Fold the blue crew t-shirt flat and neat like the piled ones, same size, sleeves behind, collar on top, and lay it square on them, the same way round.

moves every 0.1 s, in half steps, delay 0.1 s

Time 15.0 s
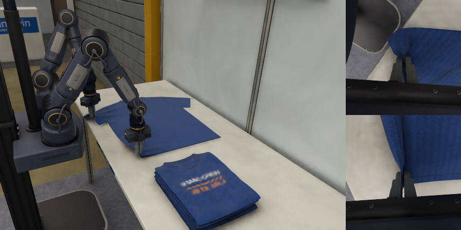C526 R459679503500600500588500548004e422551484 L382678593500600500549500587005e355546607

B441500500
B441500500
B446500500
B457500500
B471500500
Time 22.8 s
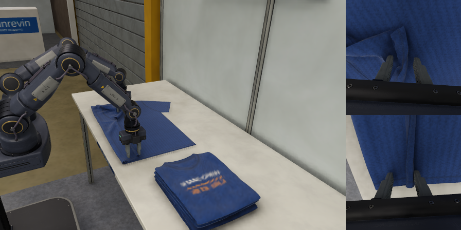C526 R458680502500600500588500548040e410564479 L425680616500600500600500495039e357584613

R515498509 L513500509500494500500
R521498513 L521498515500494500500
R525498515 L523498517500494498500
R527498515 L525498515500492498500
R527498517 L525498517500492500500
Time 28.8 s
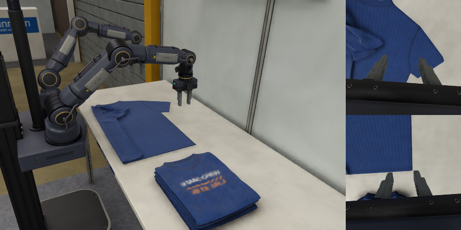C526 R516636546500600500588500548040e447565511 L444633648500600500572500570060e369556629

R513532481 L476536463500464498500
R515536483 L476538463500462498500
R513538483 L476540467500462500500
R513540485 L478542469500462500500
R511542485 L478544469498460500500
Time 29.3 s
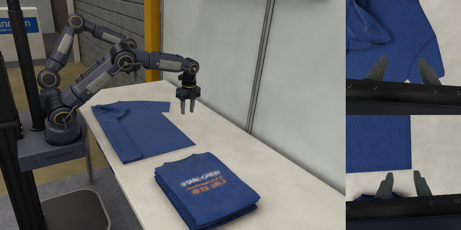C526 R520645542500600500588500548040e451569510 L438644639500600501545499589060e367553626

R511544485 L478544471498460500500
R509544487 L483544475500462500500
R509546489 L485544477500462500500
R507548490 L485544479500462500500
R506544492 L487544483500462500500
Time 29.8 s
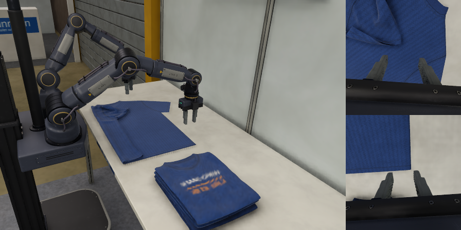C526 R524658538500600500588500548040e455575510 L434656632500600500511500599060e370553624

R504544492 L489544485500464500500
R504542494 L491542486500466500500
R502542496 L491540488500466500500
R500538498 L491540490500468498500
R500536496 L494538494500470498500
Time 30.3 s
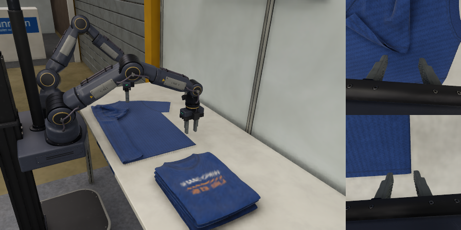C526 R525669537500600500588500548040e458580510 L432667629500600500478500598060e376555622

R500532496 L496536494500472500500
R500528498 L498532496500472500500
R498524500 L498530496500476500500
R498522500 L498526498500478500500
L498516498
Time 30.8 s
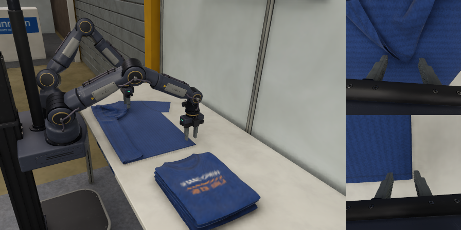C526 R525677536500600500588500548040e460584511 L431677628500600500455500589060e382558620

hold
hold
hold
R498500500
L498502500
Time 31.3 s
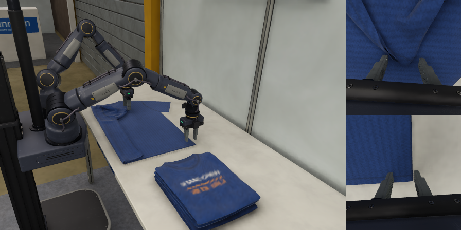C526 R526679536500600500588500548040e460584511 L431678628500600500452500588060e382558620

L498506500
L498510500
L496514500
L496516500
L498514498
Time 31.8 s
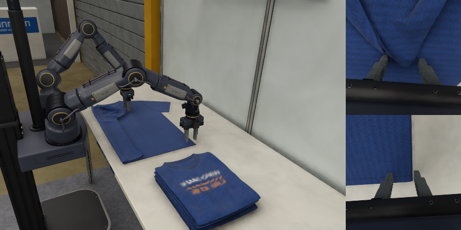C526 R526679536500600500588500548040e460584511 L431681628500600500452500588060e384560621

L498508498
hold
hold
L498500500
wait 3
L498498500500498500497
L498498500500498500496
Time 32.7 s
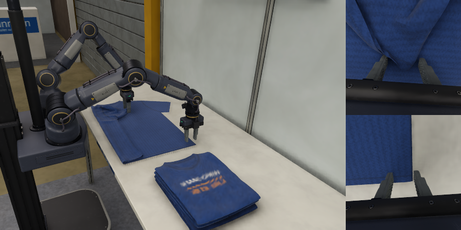C526 R526679536500600500588500548040e460584511 L431682628500600500452500588060e384561621

L498500500500500500508
hold
L498500498500500498497
hold
L498498500
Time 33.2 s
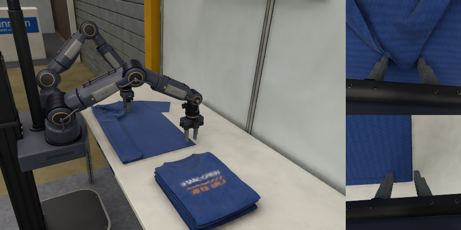C526 R526679536500600500588500548040e460584511 L431682628500600500452500588058e384561621

hold
hold
L498500500500500500497
hold
L498500500500500500497
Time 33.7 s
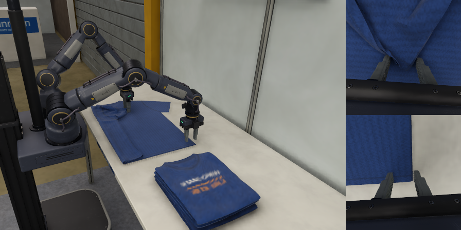C526 R526679536500600500588500548040e460584511 L431682628500600500452500588051e384561621

hold
L498498500502500500497
hold
L498498498500500500497
L498500500
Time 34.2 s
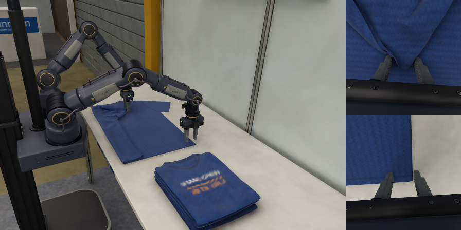C526 R526679536500600500588500548040e460584511 L431682628500600500452500588042e384560621

L498500500500500500497
hold
L498498500500500500497
hold
L498500500500500500497
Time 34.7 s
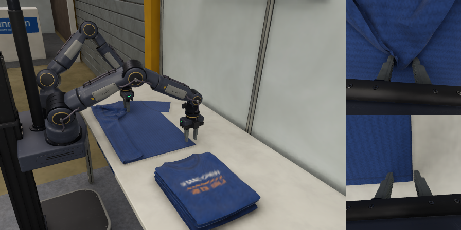C526 R526679536500600500588500548040e460584511 L431682628500600500452500588036e384561621

hold
L498500500500500500497
hold
L498498500500500500497
hold
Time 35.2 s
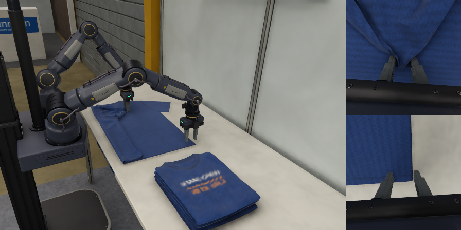C526 R526679536500600500588500548040e460584511 L431682628500600500452500588027e384561621

L498500500500500500497
hold
L498500500502500500497
hold
L498500500500500500497
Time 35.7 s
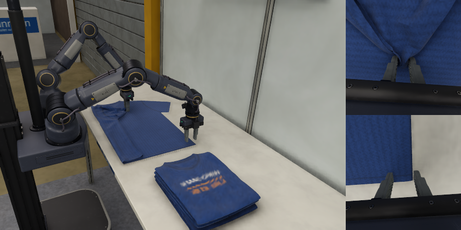C526 R526679536500600500588500548040e460584511 L431682628500600500452500588022e385561620

L498500500
L498500500500500500497
hold
L498498500500500500497
hold
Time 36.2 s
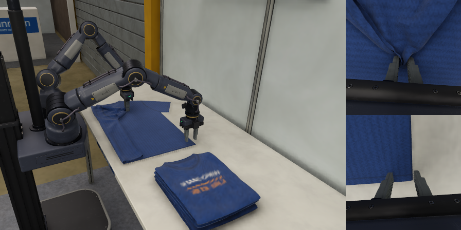C526 R526679536500600500588500548040e460584511 L431682628500600500452500588013e384561621

L498500500500500498497
hold
L498500500500500500497
hold
L498500500500500500497
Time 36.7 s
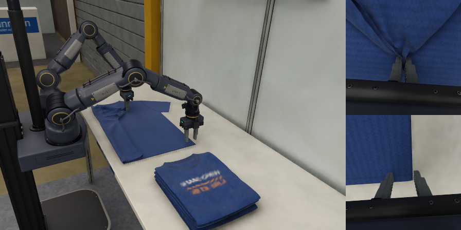C526 R526679536500600500588500548040e460584511 L431682628500600500452500587006e384561621

hold
hold
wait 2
L498494498500504504505
L500488498498506508500
L500480496497508510500
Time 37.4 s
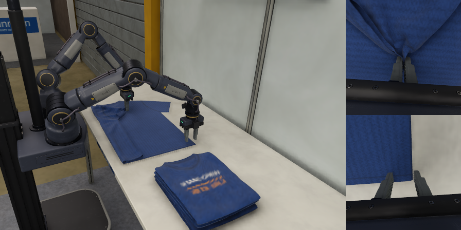C526 R526679536500600500588500548040e460584511 L431682627498600500453500588003e384561621

L500476496495508514500
L500470494493510518500
L502468492491512521500
L502466492491514521500
L502464494491514521500
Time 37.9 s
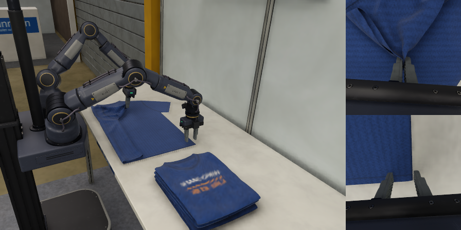C526 R526679536500600500588500548040e460584511 L431675626483598494462499592004e386562621

L500464494491514521500
L500466494491514523500
L500470494493512520500
L500472494495510516500
L500476496495508512500
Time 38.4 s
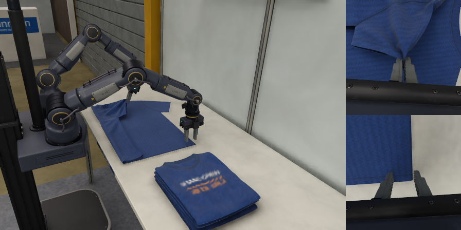C526 R526679536500600500588500548040e460584511 L432666625465593491473499596004e390566621

L500482498497506510500
L498492498
hold
hold
hold
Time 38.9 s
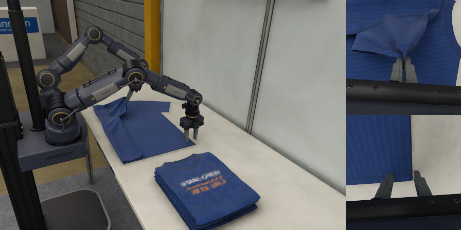C526 R526679536500600500588500548040e460584511 L432664624459591490476500597004e391567620

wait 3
L500506502
L504512504
L506520506500498500500
L508526506500496500500
L508532506500494500500
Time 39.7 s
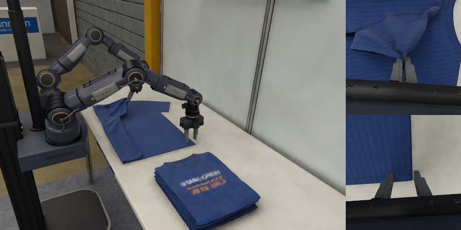C526 R526679536500600500588500548040e460584511 L433667625459591490475500597004e394570621

L508536506
L506538506500496498500
L504538506500494498500
L504534504500494500500
L502530502500496500500
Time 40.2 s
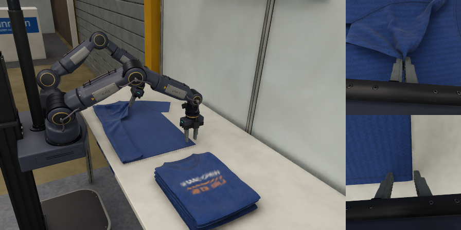C526 R526679536500600500588500548040e460584511 L436676626460591487470500595004e398576622

L500524502
L498518500500498498500
L500508500
hold
hold
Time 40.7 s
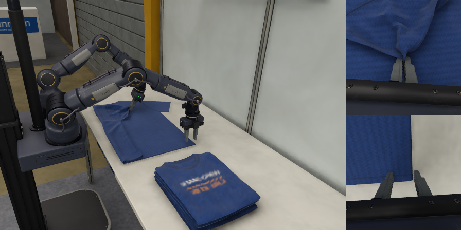C526 R526679536500600500588500548040e460584511 L436681627460591487468500595004e399579623

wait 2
L498498500500500500540
L500498500500500500540
L502496502500500500540
L504496502500500500540
L506496502500500500540
L506498502500500500527
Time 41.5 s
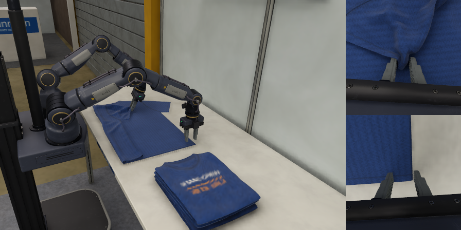C526 R526679536500600500588500548040e460584511 L437681627460591487468500595038e400579623

L506494502
L504478502500498500500
L504458504500496498500
L504438506502492498500
L504424508502492498500
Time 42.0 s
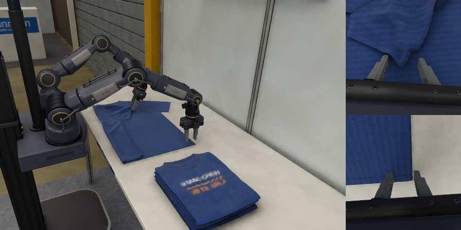C526 R526679536500600500588500548040e460584511 L439675628461591486466500594058e398576623

L507412510502490498500
L507406510500490498500
L507402510500490498500
L507402510502490496500
L506412508502490496500
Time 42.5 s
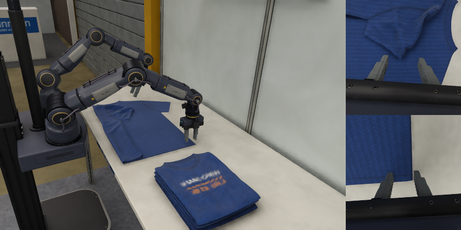C526 R526679536500600500588500548040e460584511 L441652630464592484458500591058e391567621

L504418508500492498500
L504432506500492500500
L502448504
L500472502500498500500
hold
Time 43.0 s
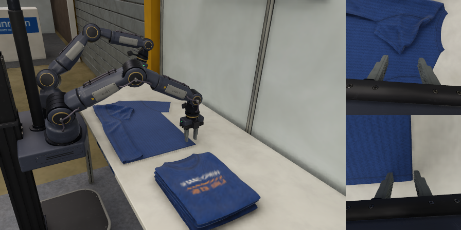C526 R526679536500600500588500548040e460584511 L443634632467593482452500588058e388564620

hold
hold
L510504507502500496500
L527508515506500492500
L537514522507500488500
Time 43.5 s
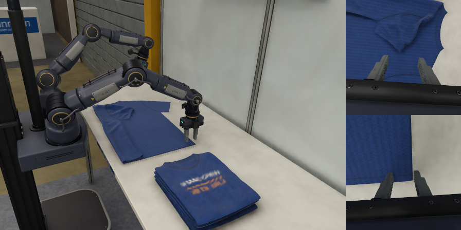C526 R526679536500600500588500548040e460584511 L446635634469594483452500588058e390565620

L543518526507500486500
L548522531507500484500
L556526533509500481500
L560530535511500481500
L560534535513500479500
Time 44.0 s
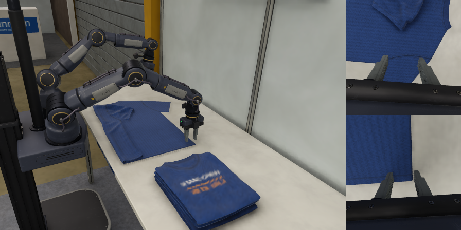C526 R526679536500600500588500548040e460584511 L460641641483598491452500588058e396572621

L562540537513500477500
L562542537513500475500
L562546537513500475500
L560546535515500475500
L554548533515500475500
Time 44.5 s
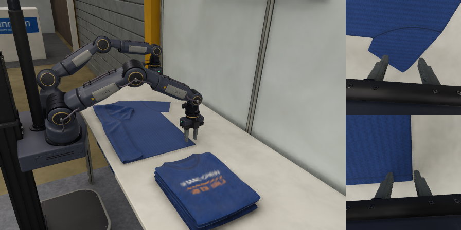C526 R526679536500600500588500548040e460584511 L475651650501600500452500588058e401580622

L552550531513500475500
L548552527513500475500
L543552524513500477500
L537548522511500479500
L531546520509500481500
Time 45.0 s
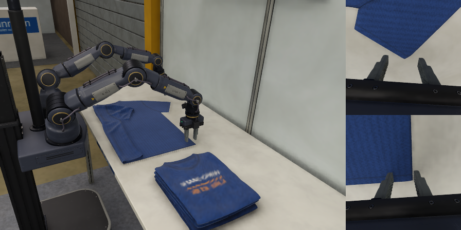C526 R526679536500600500588500548040e460584511 L489666658523597513452500588058e404589624

L527544517509500481500
L523540513509500483500
L519532509507500486500
L512526507505500490500
L506514504
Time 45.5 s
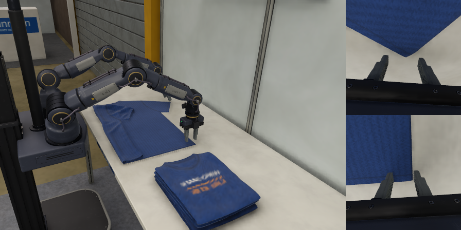C526 R526679536500600500588500548040e460584511 L495676661535592519452500588058e406593624

L500504502
hold
hold
R498500500 L498502500
R498504500 L498506500
R498510500 L498512500
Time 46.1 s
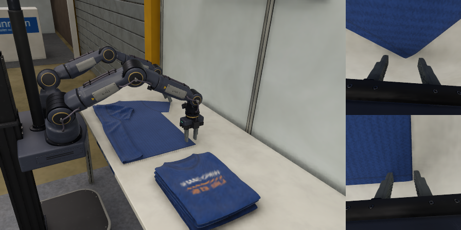C526 R526679537500600500588500548040e460585511 L496677662535592519452500588058e406594624

R500514498 L498518500
R500516498 L498522500
R500514500 L498518500
R500510500 L498514500
R500506500 L498508500
